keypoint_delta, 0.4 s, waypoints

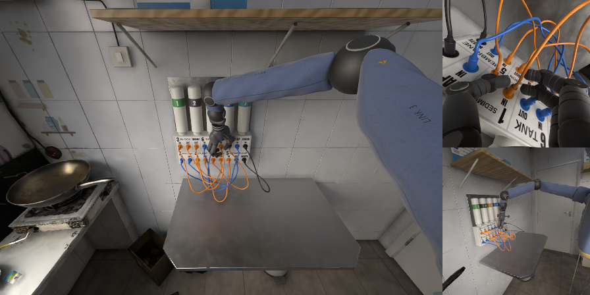R 5 479 760, 10 94 33, -83 26 -50, 19, tips 0 -22 158, 15 22 160, -15 19 159. Base. Head 7 31. Camera 772, 0 52 86, 100 0 0

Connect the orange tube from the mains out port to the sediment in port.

R500480485531490519469510481t500478503i500517504m500526505 B500500500 E500500
